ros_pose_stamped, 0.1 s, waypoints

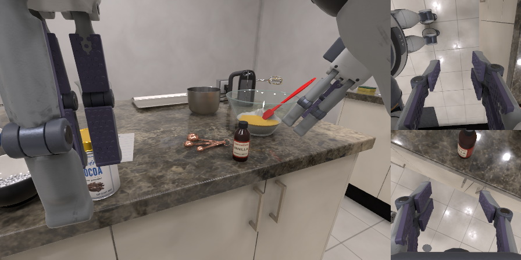R 400 -369 159, 46 20 -86, 40 -92 0, 68. L 281 -9 207, 0 0 -100, 100 -10 0, 46. Camera 151 -36 274, 86 -36 -37, -39 -92 0
right_pose: {position: {x: 0.4004, y: -0.3693, z: 0.1587}, orientation: {x: -0.945, y: -0.196, z: -0.255, w: 0.054}}
right_gripper: {position: 0.0684}
left_pose: {position: {x: 0.2808, y: -0.0091, z: 0.2074}, orientation: {x: 0.740, y: 0.672, z: 0.000, w: 0.002}}
left_gripper: {position: 0.0456}

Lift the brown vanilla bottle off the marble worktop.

right_pose: {position: {x: 0.4109, y: -0.3723, z: 0.1474}, orientation: {x: -0.930, y: -0.219, z: -0.288, w: 0.071}}
left_pose: {position: {x: 0.2812, y: -0.0088, z: 0.2071}, orientation: {x: 0.809, y: 0.588, z: -0.001, w: 0.001}}
